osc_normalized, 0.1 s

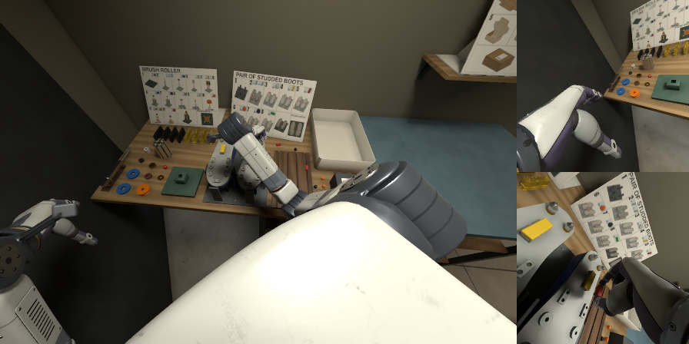R 481 -352 159, -26 -25 -93, 71 -71 0, 11, tips 15 29 124, 16 64 125, 7 45 63, -10 42 56, -22 42 51. L 497 197 253, 18 -9 -98, -98 -8 -18, 96, tips 15 12 123, 21 -106 124, 4 -106 125, -13 -107 122, -28 -104 102. Base. Head -40 54. Camera 106 -47 672, 45 -37 -81, -64 -77 0

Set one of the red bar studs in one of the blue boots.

[0.099, 0.137, 0.045, 0.000, 0.000, 0.000, 1.00, 0.000, 0.000, 0.000, 0.000, 0.000, 0.000, 0.000, 0.000, 0.000, 0.000, 0.000, 0.000, 0.000, 0.000, 0.000, 0.000, 0.000, 0.000, 0.000, 0.000, 0.000, -1.00, 0.000, 0.000, 0.000, 0.000, 0.000, 0.000, 0.000, 0.000, 0.000, 0.000, 0.000, 0.000, 0.000, 0.000, 0.000, 0.000, 0.000, 0.000, 0.000, 0.000]
